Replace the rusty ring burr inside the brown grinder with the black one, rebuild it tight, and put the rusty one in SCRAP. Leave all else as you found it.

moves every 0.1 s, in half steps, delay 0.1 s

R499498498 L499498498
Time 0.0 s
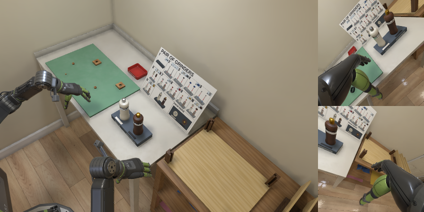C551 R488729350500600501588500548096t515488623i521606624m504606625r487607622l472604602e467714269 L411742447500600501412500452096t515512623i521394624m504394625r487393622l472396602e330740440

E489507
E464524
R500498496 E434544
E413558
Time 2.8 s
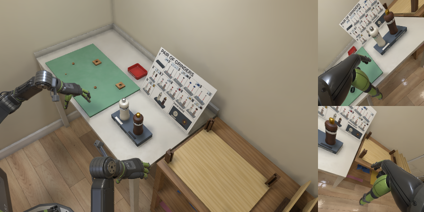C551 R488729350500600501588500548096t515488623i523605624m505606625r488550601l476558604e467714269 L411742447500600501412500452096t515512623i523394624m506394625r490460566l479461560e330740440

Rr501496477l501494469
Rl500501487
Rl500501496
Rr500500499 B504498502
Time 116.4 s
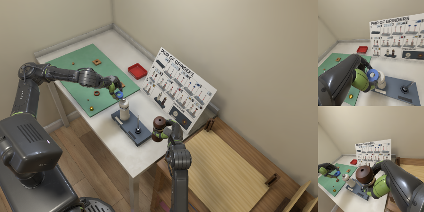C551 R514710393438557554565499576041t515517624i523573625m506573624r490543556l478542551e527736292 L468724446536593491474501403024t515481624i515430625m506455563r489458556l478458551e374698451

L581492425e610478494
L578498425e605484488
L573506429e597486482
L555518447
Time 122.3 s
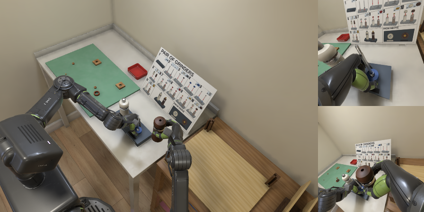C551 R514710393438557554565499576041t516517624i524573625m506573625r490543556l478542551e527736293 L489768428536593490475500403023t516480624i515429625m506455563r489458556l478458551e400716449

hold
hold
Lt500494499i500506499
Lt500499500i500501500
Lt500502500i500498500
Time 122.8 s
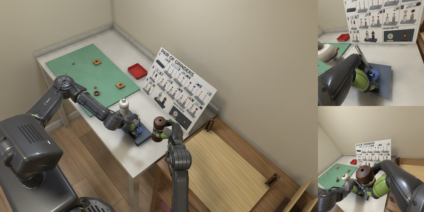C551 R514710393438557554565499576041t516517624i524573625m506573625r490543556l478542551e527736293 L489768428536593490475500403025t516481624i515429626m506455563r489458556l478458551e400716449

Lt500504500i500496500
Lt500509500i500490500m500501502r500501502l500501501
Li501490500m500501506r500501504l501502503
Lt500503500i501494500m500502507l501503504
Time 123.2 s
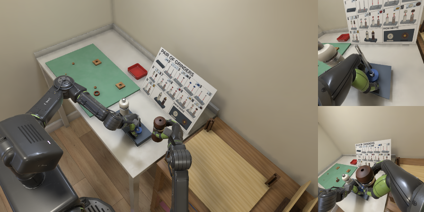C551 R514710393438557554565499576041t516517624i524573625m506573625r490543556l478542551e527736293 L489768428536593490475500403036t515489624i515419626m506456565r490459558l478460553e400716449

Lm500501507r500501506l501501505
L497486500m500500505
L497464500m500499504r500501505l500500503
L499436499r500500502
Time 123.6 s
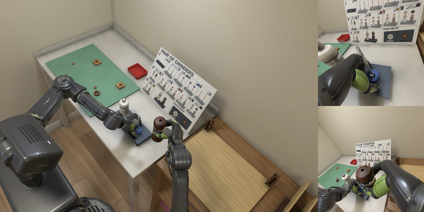C551 R514710393438557554565499576041t516517624i524573625m506573625r490543556l478542551e527736293 L488765428536593490475500403037t516489624i516418626m506457573r490460564l479461558e400715449

Re500500500 L500410497r500500502l500500502e500454500
L500394500e501446499
L500388500e500444497
L497388500e500444494
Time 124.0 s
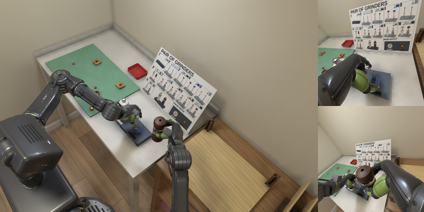C551 R514710393438557554565499576041t516517624i524573625m506573625r490543556l478542551e527736292 L489744428536593491475500403037t516489624i516418626m506456574r490460566l478461560e400704449

L496388501500502500500e499446493
L481402510503506506500e482454498
Rt501532491 L451434525507516513500e455470505
L427466540508524517500e423490513
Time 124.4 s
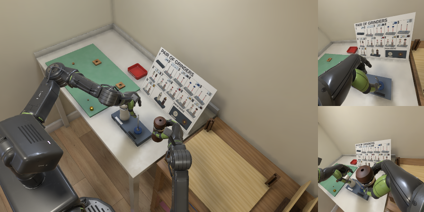C551 R514710393438557554565499576041t515517624i524573625m506574625r490543556l478542551e527736292 L484725431531595491469501405037t516489624i516418626m506456574r490460566l478461560e395695449

L414488546511528520500e412502512
R490496510 L410498548512530521500e408508508
R480494528 L411500546511530523500
R465492550499500499500 L413504545509528521500
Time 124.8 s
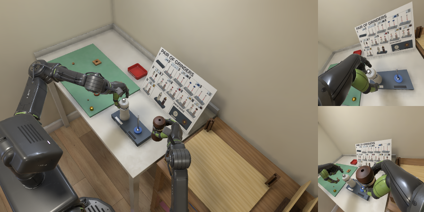C551 R512710396439557554565499576041t514518624i524573625m506574625r490543556l478542551e527736295 L465724441515599494449502414037t516489624i516418626m506456574r490460566l478461560e376696451

R452490571 L411514546510524519500
R442490584497500500500 L410528548508520517500
R438488588 L411540546507516513500
R440490588499502499500t504532491 L416552542504512507500
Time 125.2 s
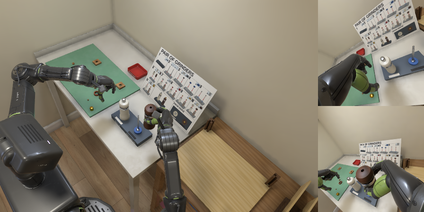C551 R501708413438558553565500576041t514518624i524573625m506574625r490543556l478542551e525732312 L445729452502600499436501423037t516489624i516418626m506456574r490460566l478461560e356702448

R443496585499502499500e471484586 L423564538501506504500
R452512568499500499500e472498566 L427570537
R471540539e480520531 L430572534
R490564515 L436576531
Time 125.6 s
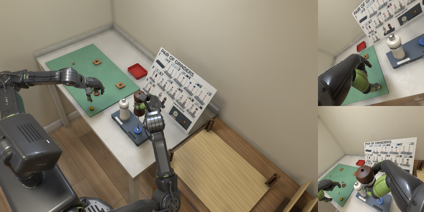C551 R491712428439560552565501576041t515517624i524573625m506574625r490543556l478542551e520731325 L429745461500600499434500425037t516489624i516418626m506456574r490460566l478461560e338709440

R499574501 L449578522
R500574497 L466574513
R499574496 L483560505
R500568497 L494540500
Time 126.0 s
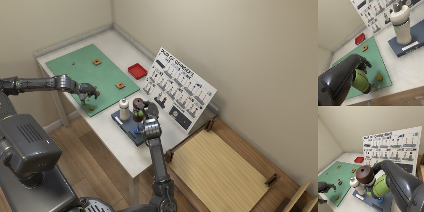C551 R491728429439560552565501576041t515517624i524573625m506574625r490543556l478542551e518741321 L421760464500600500434500425037t516489624i516418626m506456574r490460566l478461560e329711435

R500552497 L500516497
R500532497
R500516494
hold
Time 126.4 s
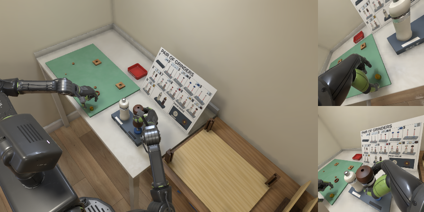C551 R491737429439560552565501576041t515517624i524573625m506574625r490543556l478542551e517746318 L421763464500600500434500425037t516489624i516418626m506456574r490460566l478461560e329711435

R500498497
hold
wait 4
L503498497
R500498497
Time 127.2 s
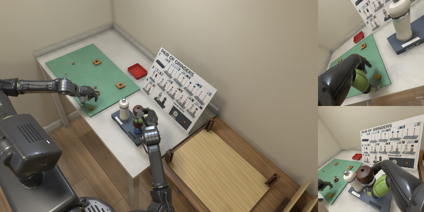C551 R491737429439560552565501576041t515517624i524573625m506574625r490543556l478542551e517746318 L422763464500600500434500425037t516489624i516418626m506456574r490460566l478461560e330711435

hold
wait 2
Lt499501500i500499500
Lt499505501i501494501m499500510
Lt500513501i504488501m498489532
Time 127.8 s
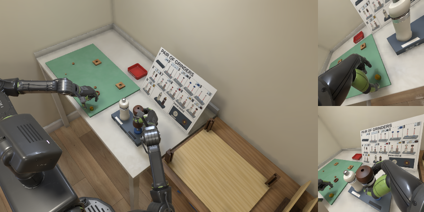C551 R491737429439560552565501576041t515517624i524573625m506574625r490543556l478542551e517746318 L422763464500600500434500425040t515490625i516415626m506457577r490460566l478461560e330711435

Lt500519499i506482499m499460546
Lt500517498i506484498m500447537
Rt504532491 Li504490498m502457516
Lm502476502
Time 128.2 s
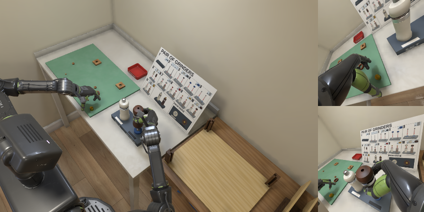C551 R491737429439560552565501576041t515517624i524573625m506574625r490543556l478542551e517746318 L422763464500600500434500425096t515511623i523395624m505406626r490460566l478461560e330711435

Lm501488500
Lm500493500
hold
R500498497 Lt500486501i500510501m500511499
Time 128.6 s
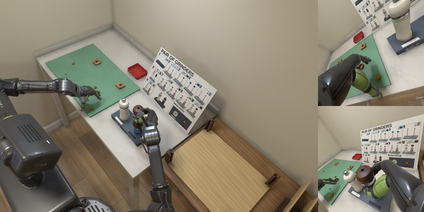C551 R491737429439560552565501576041t516517624i524573625m506574625r490543556l478542551e517746318 L422763464500600500434500425096t515512623i523394624m506394626r490460566l478461560e330711435

R501502496499500499500 Lt500484501i500512501
R502506493 Lt500487500i500513500m500511499
R502506493 Lt500488500i501511500m500512500
R500506494 Lt500486500i500512500m500513500
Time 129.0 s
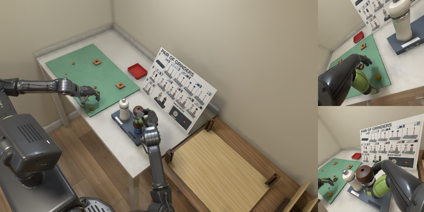C551 R491739428439561552565501576041t516517624i524573625m506574625r490543556l478542551e517747318 L422763464500600500434500425069t515494624i524411625m506409625r490460566l478461560e330711435

R500508497 Lt500486500i500512500m500512500
R500508497 Lt500489500i500512500m500512500
R500508497 Lt500501500i500501500m500501500
R500508497 Lt500497500i500502500m500502500r500500499l501500499
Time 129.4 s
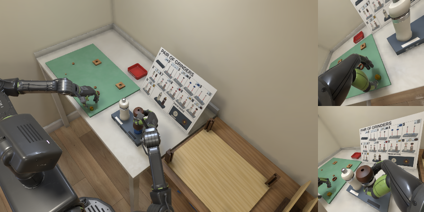C551 R491741428439561552565501576041t516517624i524573625m506574625r490543556l478542551e517748317 L422763464500600500434500425042t515481624i524424625m506423625r490460566l478461560e330711435

R500508497 Li500505500m500504500l501500500
R500506497 Li500505500m500505500
R500506497e493510501 Li500504500m500504500
R500504497 Lt500496500m500501500
